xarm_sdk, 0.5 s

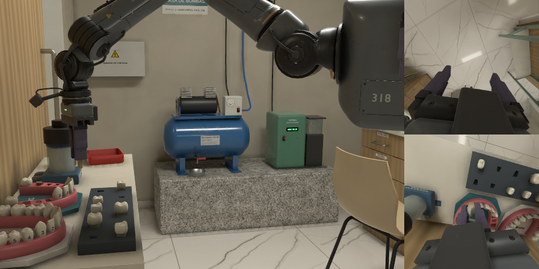R 234 -728 115, 0 1 -100, 53 85 1, 18. L 321 12 320, 0 0 -100, 0 -100 0, 94. Base. Camera 1015 -56 333, -90 -40 -17, -41 91 0
right.set_servo_cartesian([233.8, -727.6, 114.8, 179.4, 0.0, 148.2])
right.set_gripper_position(164)
left.set_servo_cartesian([320.7, 12.3, 319.6, -180.0, 0.0, 0.1])
left.set_gripper_position(850)
base.move(0.0, 0.0, 0.0)

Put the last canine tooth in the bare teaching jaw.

right.set_servo_cartesian([250.5, -760.1, 112.0, 179.9, 0.1, 96.1])
right.set_gripper_position(83)
base.move(0.1, 0.0, 0.0)
